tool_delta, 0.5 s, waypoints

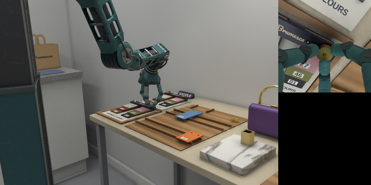R 36 351 1193, 0 100 0, 63 0 -78, 19, tips 0 -19 151, 16 9 151, -13 7 151. Base. Camera 1193, -1 24 97, 100 4 0

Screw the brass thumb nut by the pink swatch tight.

R501501501500500527484t500524486i467481475m531483474 B500500500
